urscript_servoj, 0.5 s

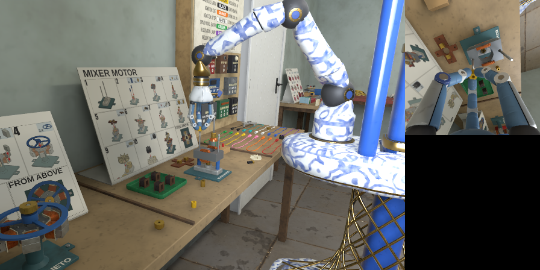R joints -51 35 -30 92 20 58 -114, 489 250 179, 0 0 -100, -63 77 0, 9, tips 0 -11 147, 10 7 147, -13 7 146. Torso joints 554. Base. Camera -37 1170 412, 47 -85 -25, -87 -49 3
servoj([-0.8939, 0.6103, -0.5174, 1.6088, 0.3439, 1.0155, -1.9850])
rq_move(239)
set_thumb([0.000, -0.011, 0.147])
set_index([0.010, 0.007, 0.147])
set_middle([-0.013, 0.007, 0.146])
set_torso([0.554])
set_base([0.000, 0.000, 0.0000])

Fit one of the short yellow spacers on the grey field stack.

servoj([-0.8889, 0.6224, -0.5088, 1.6190, 0.3498, 0.9928, -1.9883])
rq_move(255)
set_thumb([0.000, -0.003, 0.143])
set_index([-0.001, 0.001, 0.141])
set_middle([-0.002, 0.001, 0.141])
set_base([0.000, 0.000, 0.0002])
